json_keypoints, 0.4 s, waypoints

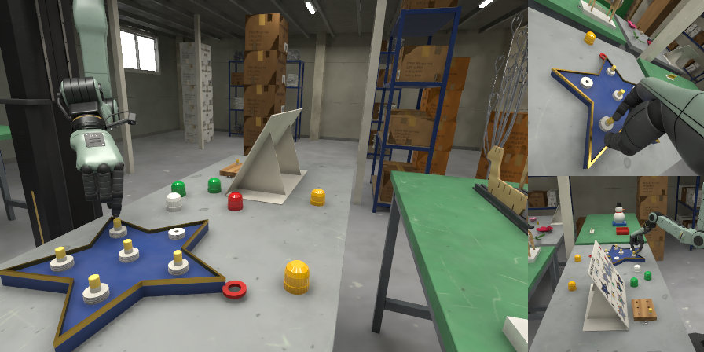R 370 -384 83, 0 0 -100, 69 -72 0, 14, tips 19 33 149, 20 81 150, 8 52 90, -13 49 80. Base. Camera 778 -913 330, -14 95 -28, 99 15 3
{"arm": {"points": [369.8, -383.4, 203.0, 358.2, -371.2, 83.0, 381.8, -396.1, 83.1], "thumb": [19.5, 33.0, 148.5], "index": [20.3, 80.7, 150.4], "middle": [8.1, 52.1, 90.0], "ring": [-13.4, 48.5, 79.5]}, "base": [0.0, 0.0, 0.000]}

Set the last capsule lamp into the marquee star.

{"arm": {"points": [421.4, -246.1, 224.0, 409.5, -233.4, 104.0, 433.4, -257.9, 104.0], "thumb": [19.7, 32.7, 148.5], "index": [20.2, 79.4, 149.7], "ring": [-13.5, 48.5, 79.6]}}
